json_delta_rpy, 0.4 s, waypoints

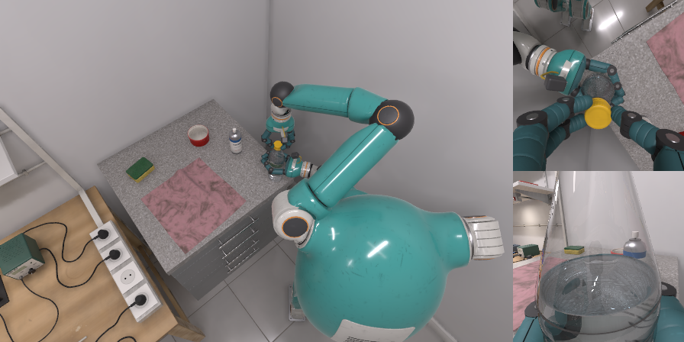R 350 331 968, 19 98 -4, 98 -19 1, 0, tips 0 -3 142, 12 8 143, -12 7 143. L 338 283 1090, 1 0 -100, -18 98 0, 21, tips 0 21 145, 12 -14 146, -12 -19 145. Camera -299 286 1925, 53 6 -85, 10 -99 -1

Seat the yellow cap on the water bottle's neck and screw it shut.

{"right": {"position": {"x": 1.1, "y": 0.2, "z": 0.0}, "rotation": {"roll": 0.0, "pitch": 0.0, "yaw": 0.1}, "thumb": {"thumb_x": 0.0, "thumb_y": 8.5, "thumb_z": -4.6}, "index": {"index_x": 0.0, "index_y": -2.6, "index_z": -0.7}, "middle": {"middle_x": 0.0, "middle_y": -6.4, "middle_z": -2.1}}, "left": {"position": {"x": -0.2, "y": 2.0, "z": -2.0}, "rotation": {"roll": 0.4, "pitch": 0.9, "yaw": -41.0}, "grip": 0.05, "thumb": {"thumb_x": 0.0, "thumb_y": -23.7, "thumb_z": -10.8}, "index": {"index_x": 0.0, "index_y": 17.6, "index_z": -6.9}, "middle": {"middle_x": 0.0, "middle_y": 19.9, "middle_z": -7.8}}}
